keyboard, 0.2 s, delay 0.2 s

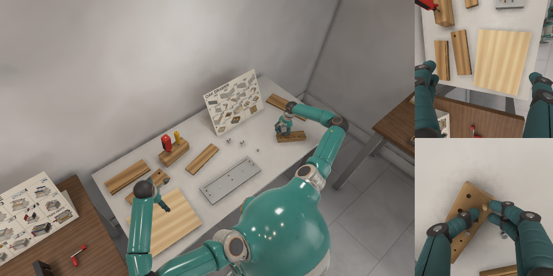R 454 1355 1052, -5 100 1, -64 -4 76, 13, tips 0 -15 145, 12 16 147, -12 14 146. L -232 1067 492, 1 93 36, 60 28 -75, 126, tips 0 80 143, 12 -79 144, -12 -79 144. Base. Camera 1403, -1 80 60, 100 2 0

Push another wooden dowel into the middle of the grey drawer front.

R> s1
